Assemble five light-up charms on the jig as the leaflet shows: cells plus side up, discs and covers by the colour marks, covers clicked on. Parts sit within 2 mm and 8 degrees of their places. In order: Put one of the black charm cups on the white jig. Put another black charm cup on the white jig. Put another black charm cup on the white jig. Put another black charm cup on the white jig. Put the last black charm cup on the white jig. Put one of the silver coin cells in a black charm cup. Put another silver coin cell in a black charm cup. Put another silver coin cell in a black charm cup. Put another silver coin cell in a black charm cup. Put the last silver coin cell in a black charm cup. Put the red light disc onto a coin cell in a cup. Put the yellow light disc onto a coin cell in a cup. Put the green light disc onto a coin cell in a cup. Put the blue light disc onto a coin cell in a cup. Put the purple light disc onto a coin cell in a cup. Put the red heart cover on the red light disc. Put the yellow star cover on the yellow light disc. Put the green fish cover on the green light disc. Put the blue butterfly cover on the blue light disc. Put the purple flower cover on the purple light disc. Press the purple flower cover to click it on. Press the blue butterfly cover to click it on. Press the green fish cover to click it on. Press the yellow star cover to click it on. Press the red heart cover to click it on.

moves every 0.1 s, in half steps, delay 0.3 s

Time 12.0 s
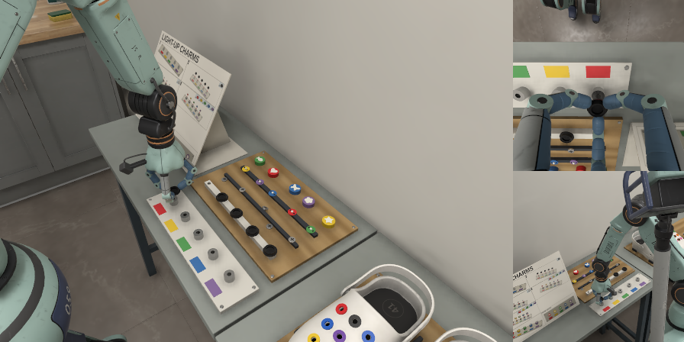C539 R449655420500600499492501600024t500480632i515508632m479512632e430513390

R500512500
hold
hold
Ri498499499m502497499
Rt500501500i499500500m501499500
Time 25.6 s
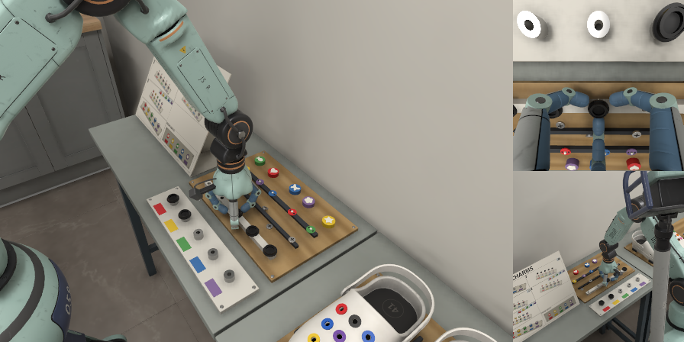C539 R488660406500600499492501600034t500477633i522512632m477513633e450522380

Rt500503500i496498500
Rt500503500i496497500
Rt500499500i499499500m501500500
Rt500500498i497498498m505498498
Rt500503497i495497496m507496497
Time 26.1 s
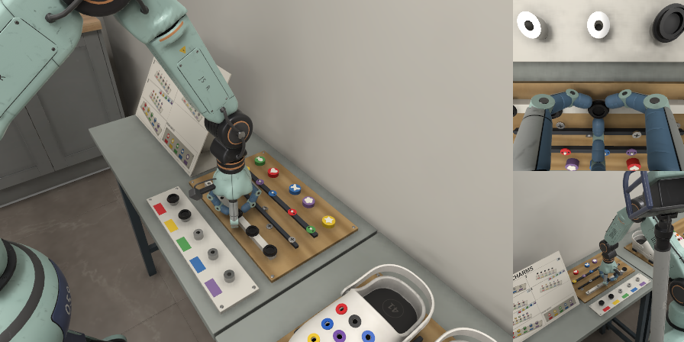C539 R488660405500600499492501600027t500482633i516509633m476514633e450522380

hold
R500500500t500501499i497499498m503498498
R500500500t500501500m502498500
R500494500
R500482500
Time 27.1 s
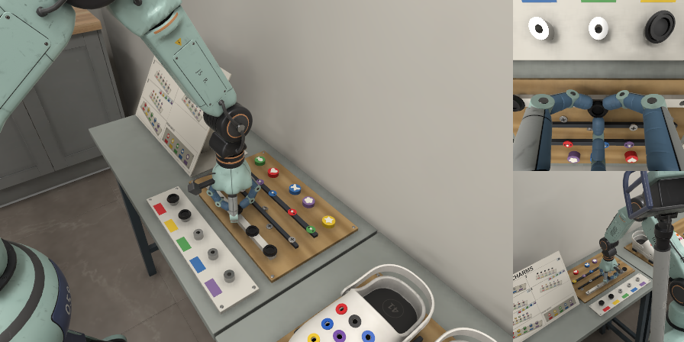C539 R488655405500600499492501600023t500482632i514507631m478512632e449520379

R434498458
R437502460
R455502470500500500500
R475502484
hold
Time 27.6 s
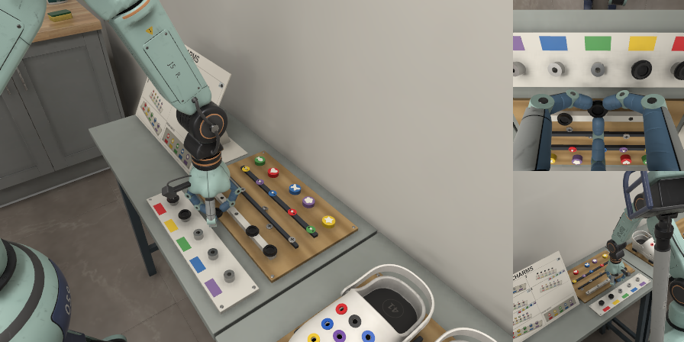C539 R474651396500600500492500600023t500482632i514507631m478512632e441511374

R498500500m502497498
hold
hold
R496502496
R491506493
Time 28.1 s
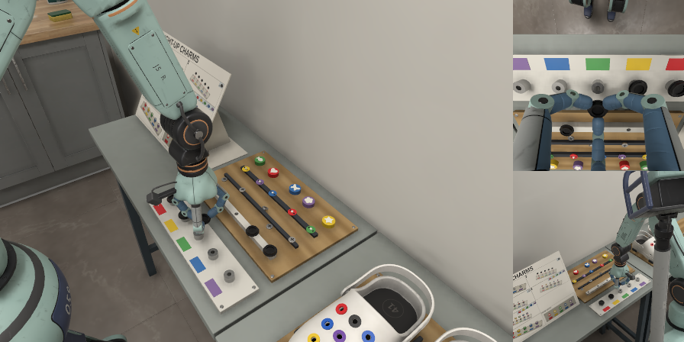C539 R471652394500600500492500600023t500482632i514507631m478512632e440510373

R485512491
R481518488i499500500
R487522491
R494524495
R500522498
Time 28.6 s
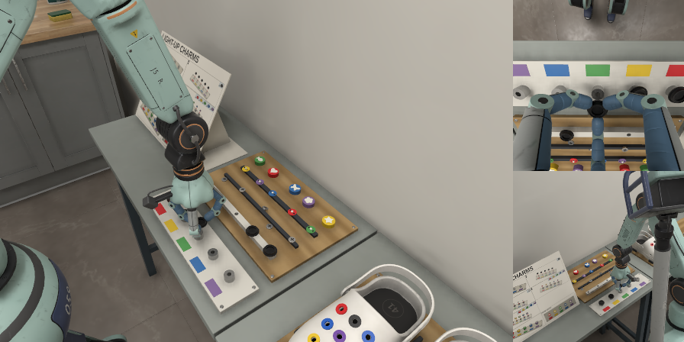C539 R468653392500600500492500600023t500482632i514508631m478512632e440510373

R500518500
R500510500
R500506500
R500502500
hold
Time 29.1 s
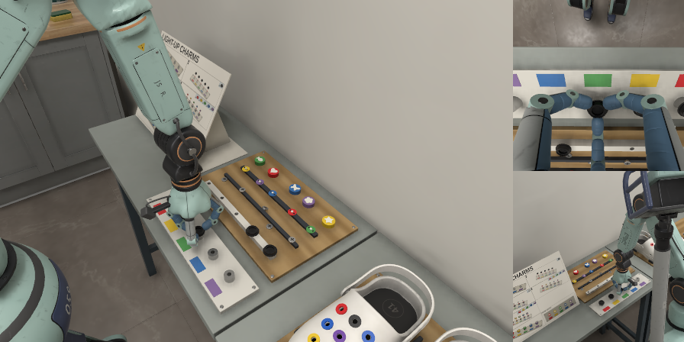C539 R467659391500600500492500600024t500482632i514508632m478512632e444513375

hold
Rt500501500i500499500m501499500
Rt500501500i499500500m501500500
Rt500498500i502501500m498501500
Rt500495500i504502500m496502500
Rt500488500i512507500m491505506
Rt500490501i511507501m492505506
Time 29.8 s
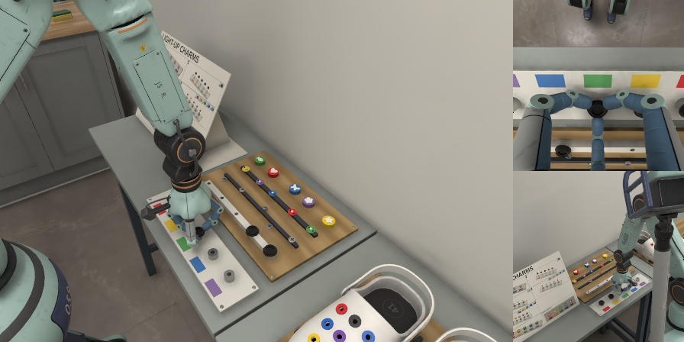C539 R467659391500600500492500600024t500481632i514508632m478512631e444514375

Rm498503501
Rm503499497
R500498500
R500496500m502499498
R500488500
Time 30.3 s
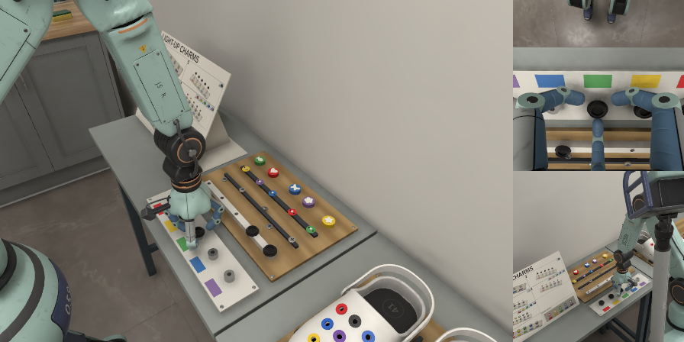C539 R467659391500600500492500600046t500470633i525514632m470517636e444514375

R500476500
R504470500
R508468501
R528474501
R554484499
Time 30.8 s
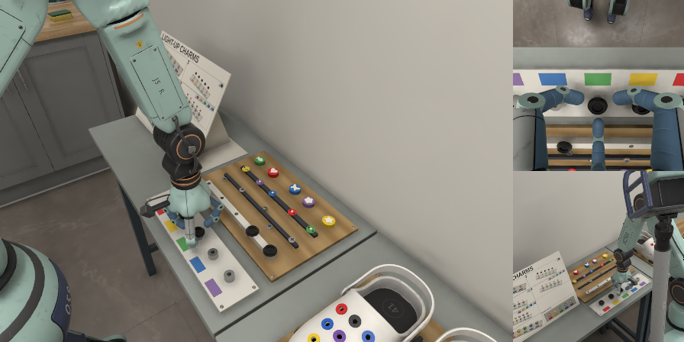C539 R467657391500600500492500600045t500469633i526515632m473515633e442512374

R576496499
R593502499
R595506499
R587506498
R564504500
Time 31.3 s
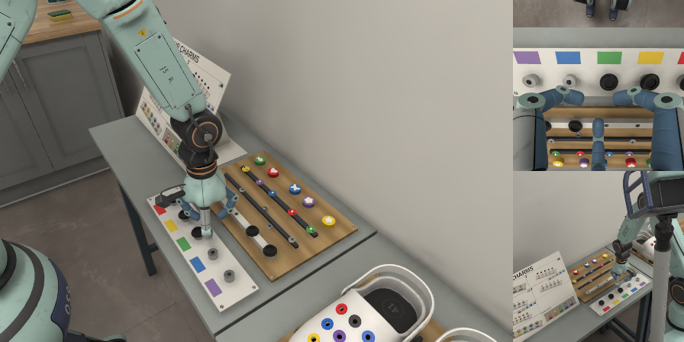C539 R480651391500600500492500600045t500469633i526515632m473515633e445513371

R538502500
R516502501
R504502500
hold
hold
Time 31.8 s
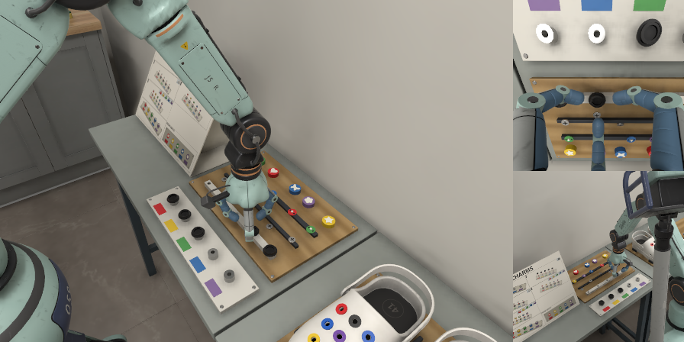C539 R497652391500600499492501600045t500469633i526515632m473515633e451518370

R500502500
R500508500
R500518500
R500524500
R500526500
R500524498
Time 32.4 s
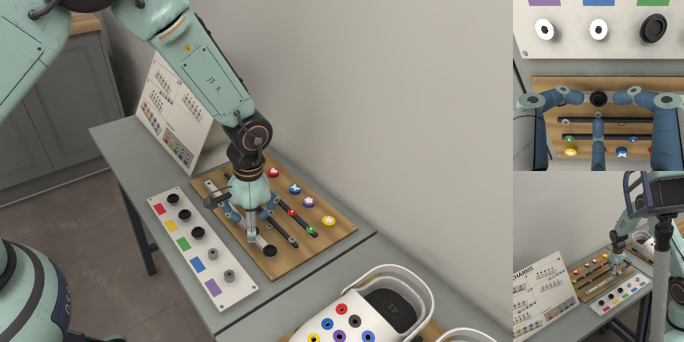C539 R498654391500600499492501600045t500469633i526515632m473515633e453520371

R500516500
R500510500
hold
hold
hold
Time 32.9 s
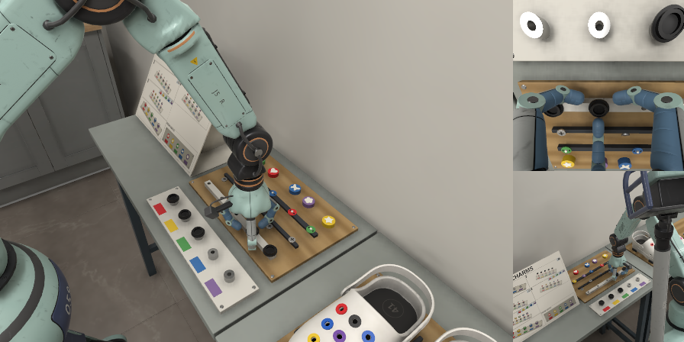C539 R498659391500600499492501600045t500469633i526515632m473515633e455523372

Rt500503500i496498500m504498500
hold
Rt500504500i496497500m504498500
Rt500505500i496497500m504498500
Rt500505500i496497500m501500500
Rt500504500i496498500m499500500
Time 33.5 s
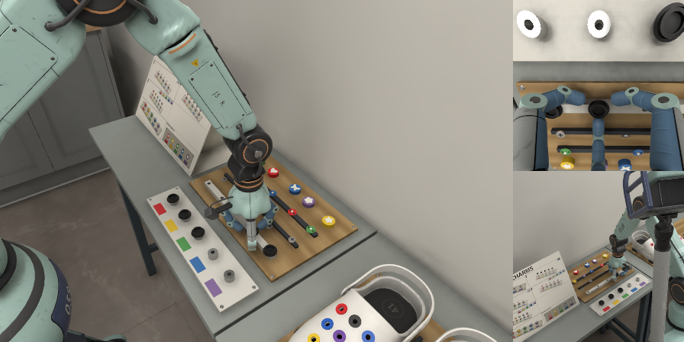C539 R498660391500600499492501600039t500472633i523514632m476514633e455523372

Rt500503500i496498500m499500500
Rt500503500i496498500
Rt500503500i496498500
Rt500503500i496498500
Rt500504500i500501500
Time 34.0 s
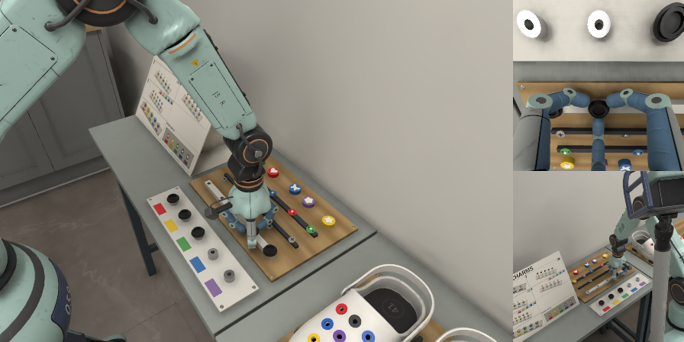C539 R498660391500600499492501600029t500479633i517510633m476513633e455523372

Ri501501500
Rt500500499i497498498m504498498
Rt500501498i493495496m507497497
R500498500i494496497m506497497
R500496500
R500490500i496500499m503499499
